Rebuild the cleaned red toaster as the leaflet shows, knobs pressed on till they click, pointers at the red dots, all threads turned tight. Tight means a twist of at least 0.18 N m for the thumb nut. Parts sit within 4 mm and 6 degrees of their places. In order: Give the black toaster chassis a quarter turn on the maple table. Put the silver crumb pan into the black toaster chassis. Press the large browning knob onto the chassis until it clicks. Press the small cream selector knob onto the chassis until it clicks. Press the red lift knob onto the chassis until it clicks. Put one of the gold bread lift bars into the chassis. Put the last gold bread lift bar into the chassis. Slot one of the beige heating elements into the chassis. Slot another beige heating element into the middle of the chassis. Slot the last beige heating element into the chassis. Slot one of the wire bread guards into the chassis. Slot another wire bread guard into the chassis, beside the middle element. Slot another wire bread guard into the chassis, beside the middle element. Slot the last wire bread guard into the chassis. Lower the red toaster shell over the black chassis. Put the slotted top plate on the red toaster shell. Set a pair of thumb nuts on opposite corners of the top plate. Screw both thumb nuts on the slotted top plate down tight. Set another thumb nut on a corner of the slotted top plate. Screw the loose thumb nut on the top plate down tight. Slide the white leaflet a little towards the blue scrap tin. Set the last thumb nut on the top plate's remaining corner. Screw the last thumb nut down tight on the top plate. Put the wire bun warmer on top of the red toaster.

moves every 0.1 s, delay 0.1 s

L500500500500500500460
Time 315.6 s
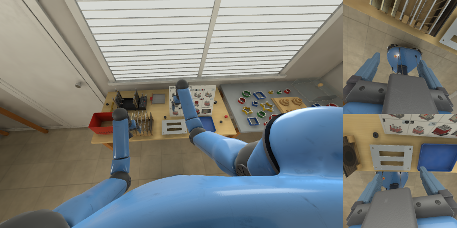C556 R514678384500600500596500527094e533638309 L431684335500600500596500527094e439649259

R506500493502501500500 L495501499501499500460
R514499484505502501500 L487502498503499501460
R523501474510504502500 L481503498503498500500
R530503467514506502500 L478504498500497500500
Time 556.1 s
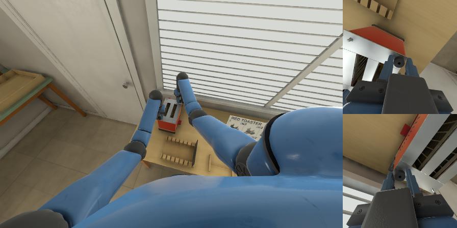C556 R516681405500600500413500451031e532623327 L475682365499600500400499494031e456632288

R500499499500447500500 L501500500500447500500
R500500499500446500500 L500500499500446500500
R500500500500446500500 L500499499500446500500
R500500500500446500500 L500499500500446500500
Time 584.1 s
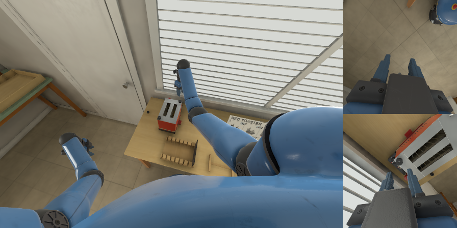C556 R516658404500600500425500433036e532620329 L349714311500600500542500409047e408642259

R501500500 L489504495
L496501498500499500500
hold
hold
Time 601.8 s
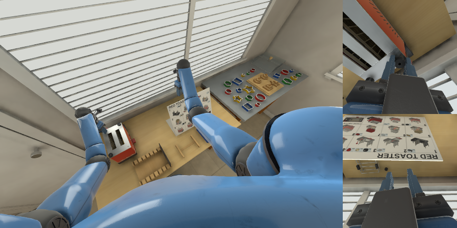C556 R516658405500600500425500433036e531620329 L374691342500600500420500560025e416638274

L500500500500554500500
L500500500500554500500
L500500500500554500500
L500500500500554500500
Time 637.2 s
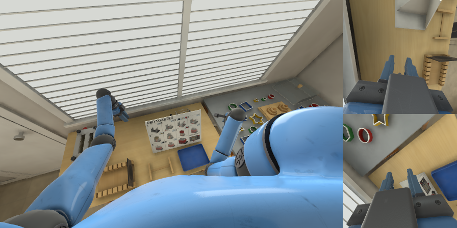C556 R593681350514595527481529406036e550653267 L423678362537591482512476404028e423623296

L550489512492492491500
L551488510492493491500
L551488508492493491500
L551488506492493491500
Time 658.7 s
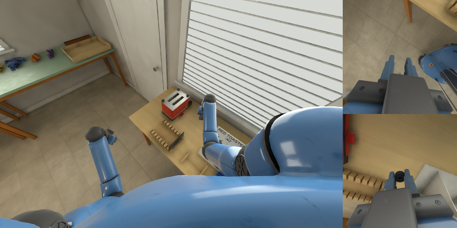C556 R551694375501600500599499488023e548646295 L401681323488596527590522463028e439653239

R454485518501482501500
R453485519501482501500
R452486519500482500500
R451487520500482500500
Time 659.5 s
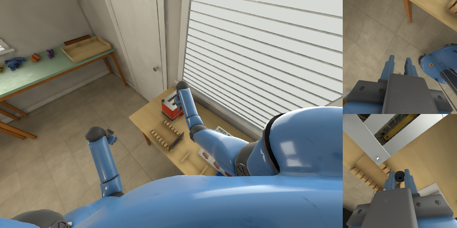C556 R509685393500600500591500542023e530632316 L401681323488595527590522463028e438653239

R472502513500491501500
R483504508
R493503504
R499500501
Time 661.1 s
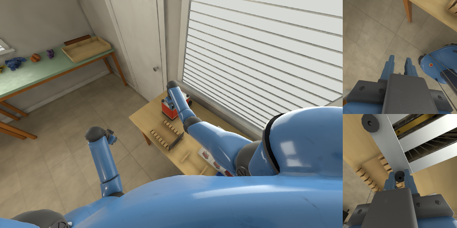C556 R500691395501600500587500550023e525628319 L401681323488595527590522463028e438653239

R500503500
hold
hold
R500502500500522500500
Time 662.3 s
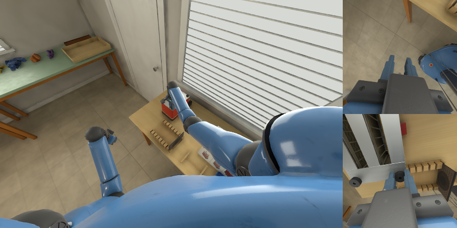C556 R500691395500600500549500413023e525628320 L401681323488595527590522463028e438653239

R499502500500550500500
R499502500500551500500
R499502500500551500500
R499502501500551500500
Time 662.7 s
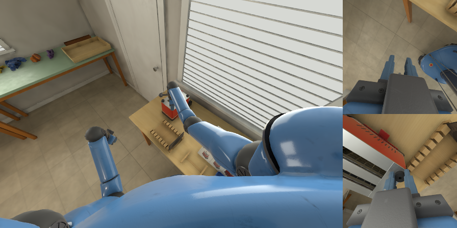C556 R500691395500600500484500401023e526628320 L401681323488595527590522463028e438653239

R499502501500551500500
R499501501500551500500
R499501501500547500510
R499501501500529500508
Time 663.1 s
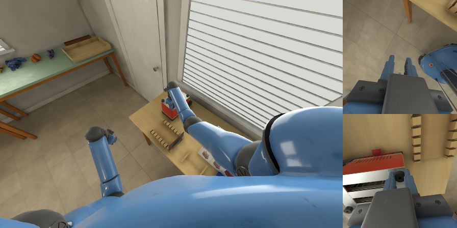C556 R500691395500600500418500443023e526628320 L401681323488595527590522463028e438653239

R499501501500511500500
hold
hold
hold
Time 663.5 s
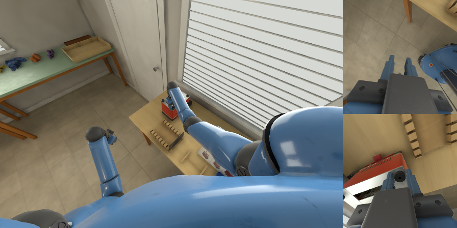C556 R500691395500600500415500447031e526628319 L401681323488596527590522463028e438653239

R500500499500496500500
R500500499500477500500
R500499499500456500500
R500499500500447500500
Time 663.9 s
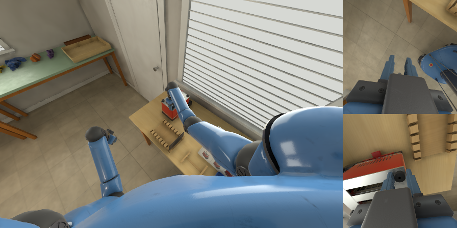C556 R500691395500600500447500415031e525628320 L401681323488595527590522463028e438653239

R500500500499446500500
R500500500499446500500
R500500500500446500500
R500499500500446500500
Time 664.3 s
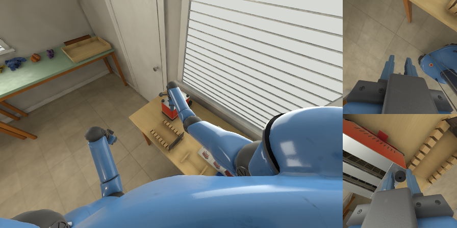C556 R500692395500600499528499404031e525628320 L401681323488596527590522463028e438653239

R500499499500446500500
R501499499500446501500
R501500500500446500500
R500500500500446500500
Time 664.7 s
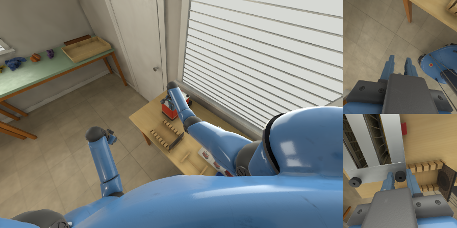C556 R500691395500600500590500456031e525628320 L401681323488595527590522463028e438653239

R500500500499445500500
R500500500500445500500
R500500500500446500500
R500500499500446500500
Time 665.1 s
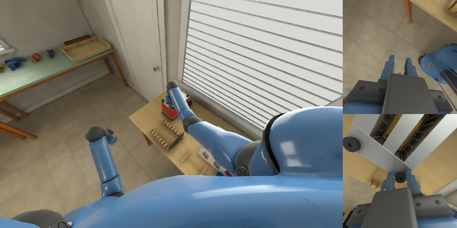C556 R500692395500600500596500528031e526628319 L401681323488596527590522463028e438653239

R500499499500446500500
R500499500500446500500
R500500500500446500500
R500500500500446500500
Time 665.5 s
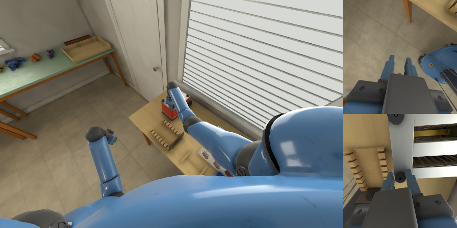C556 R500691395500600500534500594031e526628319 L401681323488595527590522463028e438653239

R500500500500446500500
R500500500500446500500
R500500500500446500500
R500499500500446500500
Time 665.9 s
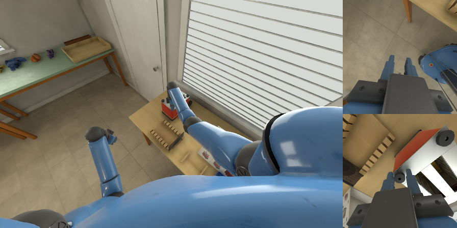C556 R500692395500600500454500589031e526628319 L401681323488595527590522463028e438653239

R500499499500446500500
R500500499500446500500
R500500500500450500500
R500500500500469500500
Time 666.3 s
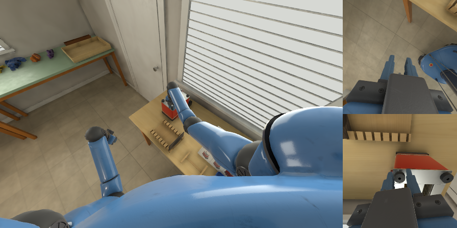C556 R500692395500600500407500537031e526628319 L401681323488595527590522463028e438653239

R500500500500489500500
hold
R500499500500501500469
hold
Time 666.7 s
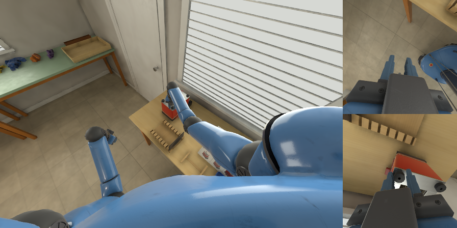C556 R500692395500600500404500528031e526628319 L401681323488595527590522463028e438653239

hold
hold
hold
hold
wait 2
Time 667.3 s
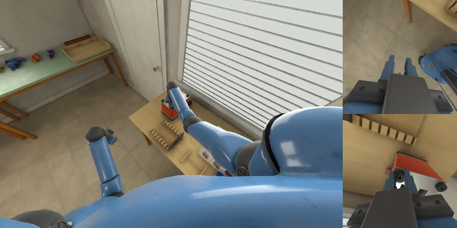C556 R500692395500600500404500529023e525628320 L401681323488595527590522463028e438653239

R499500500501523501500
R499500500501546500500
R499500500501554500500
R499499500501554500500
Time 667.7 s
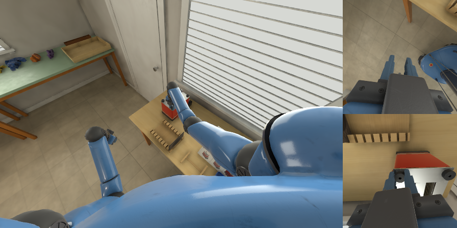C556 R500692395500600500442500581023e525628319 L401681323488595527590522463028e438653239

R499499500501554500500
R499499500501554500500
R499499500501555500500
R499499500501554500500
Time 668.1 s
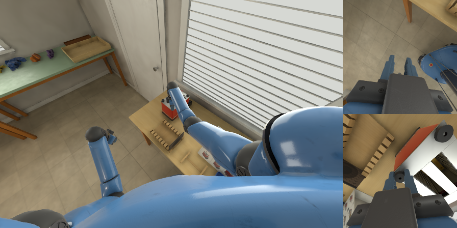C556 R500692395500600500511500599023e525628319 L401681323488595527590522463028e438653239

R499499500501554500500
R499499500501554500500
R499499500501554499500
R499499500500554499500
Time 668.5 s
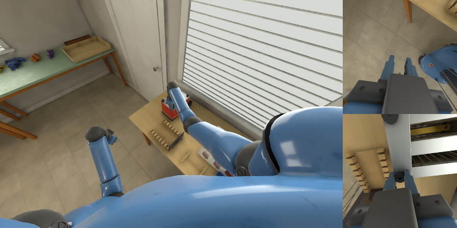C556 R500692395500600500581500559023e525628319 L401681323488595527590522463028e438653239

R499499500500555499500
R499499500500555499500
R499499500500554499500
R499499500500554499500
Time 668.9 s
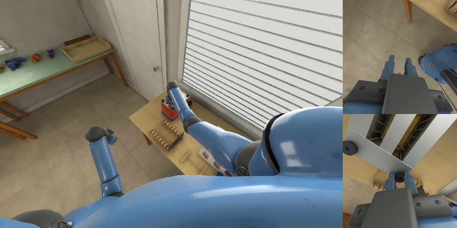C556 R500692395500600500595500469023e525628319 L401681323488595527590522463028e438653239

R499499500500554500500
R499499500500554500500
R499499500500554500500
R499499500500554500500
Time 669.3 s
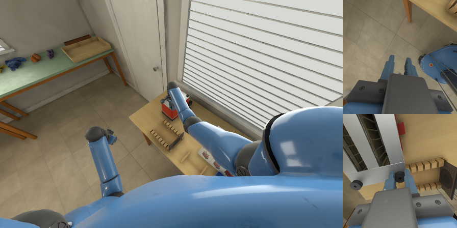C556 R500692395500600500550500413023e525628319 L401681323488595527590522463028e438653239

R499499500500554500500
R499499500500555500500
R499499500500555500500
R499499500500554500500
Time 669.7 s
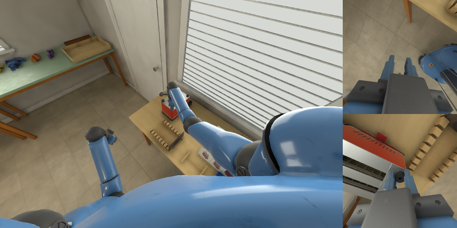C556 R500692395500600500459500409023e525628319 L401681323488595527590522463028e438653239

R499499500500554500500
R499499500500551500510
R499499500500531500508
R499499500500510500500
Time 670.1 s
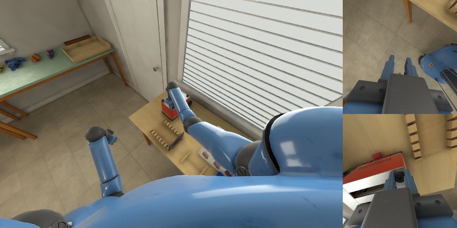C556 R500692395500600500415500447033e526628319 L401681323488595527590522463028e438653239

hold
R501500500500496500500
R501500500500477500500
R501500499500456500500
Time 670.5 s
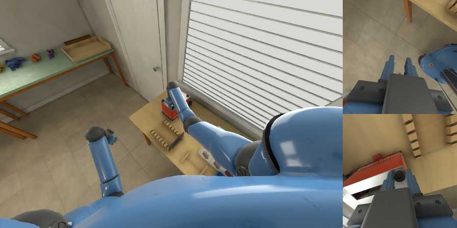C556 R500692395500600500424500435031e526628319 L401681323488595527590522463028e438653239

R500499499500447500500
R500499500500446500500
R500500500500446500500
R500500500500446500500
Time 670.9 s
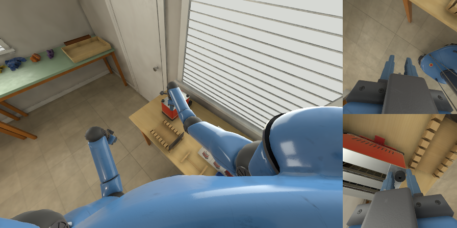C556 R500692395500600500497500400031e526628319 L401681323488595527590522463028e438653239

R500500500500446500500
R500499500500446500500
R500499500500446500500
R500500500500446500500
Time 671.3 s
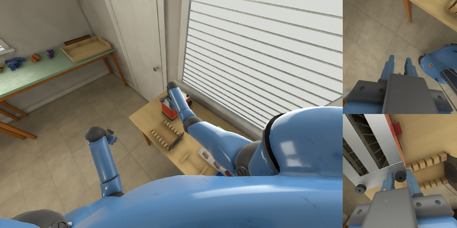C556 R500691395500600500579500438031e525628319 L401681323488595527590522463028e438653239

R500500499500446500500
R500499499500445500500
R500500500500446500500
R500500500500446500500
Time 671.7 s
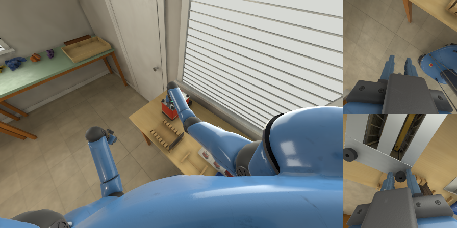C556 R500692395500600500599500517031e526628319 L401681323488595527590522463028e438653239

R501499500500446500500
R501500500500446499500
R500500500500446499500
R499499500500446500500
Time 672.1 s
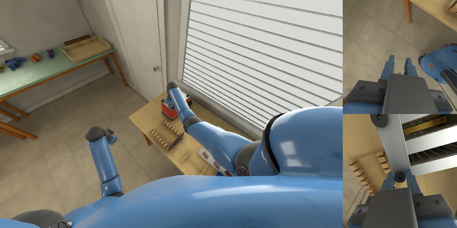C556 R500691395501600500553499585031e525628319 L401681323488595527590522463028e438653239

R500499499500446500500
R501500499500446500500
R500500500500446500500
R500500500500445500500
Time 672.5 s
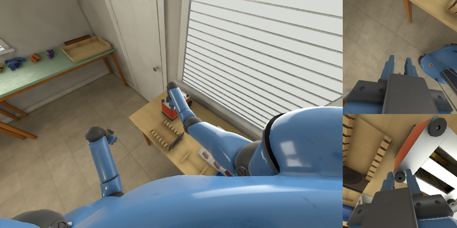C556 R500691395500600500483500599031e526628319 L401681323488595527590522463028e438653239

R500500500500446500500
R500500500500446500500
R500499500500446500500
R500499500500450500500
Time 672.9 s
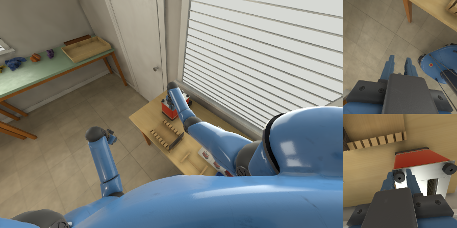C556 R500691395500600500411500545031e526628319 L401681323488595527590522463028e438653239

R500500500500469500500
R500500499500489500500
hold
R500500500500500500469
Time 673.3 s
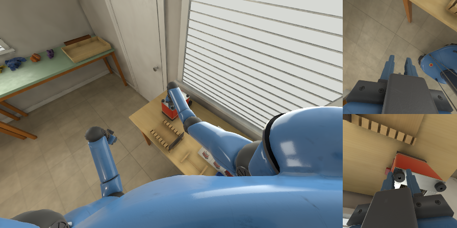C556 R500692395500600500404500528031e526628319 L401681323488595527590522463028e438653239

hold
R500499500
hold
hold
hold
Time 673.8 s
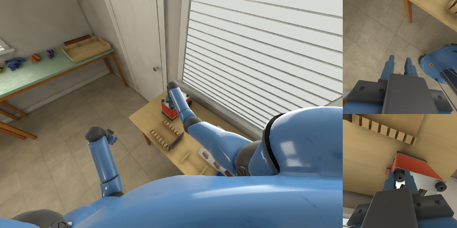C556 R500691395500600500404500528024e525628319 L401681323488595527590522463028e438653239

hold
hold
R499500500500524500500
R499500500500547500500
R499500500500554500500
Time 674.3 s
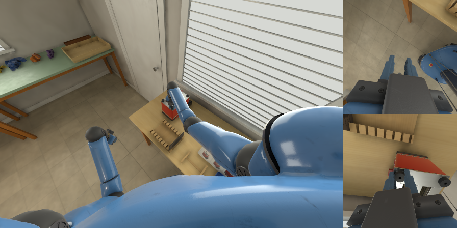C556 R500691395500600500420500559024e525628319 L401681323488595527590522463028e438653239

R499500500500554500500
R499500500500555500500
R499500500500555500500
R499500500500555500500
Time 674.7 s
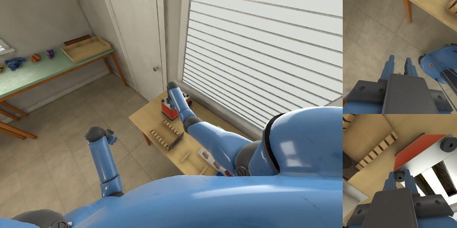C556 R500692395500600500500500600024e525628319 L401681323488595527590522463028e438653239

R499500500500555500500
R499500500500555500500
R499500500500555500500
R499500501500555500500
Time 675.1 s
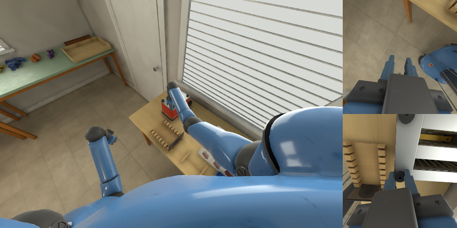C556 R500692395500600500574500567024e525628319 L401681323488595527590522463028e438653239

R499500501500555500500
R499500501500555500500
R499500501500555500500
R499499501500555500500
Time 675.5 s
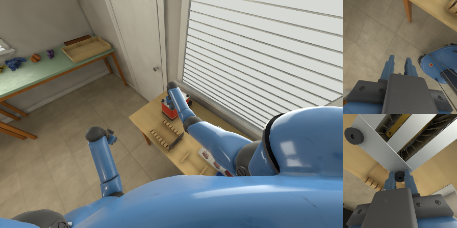C556 R500692395500600499600500500024e525628320 L401681323488595527590522463028e438653239

R499499501500555500500
R499499501500555500500
R499499501500555500500
R500499501500555499500
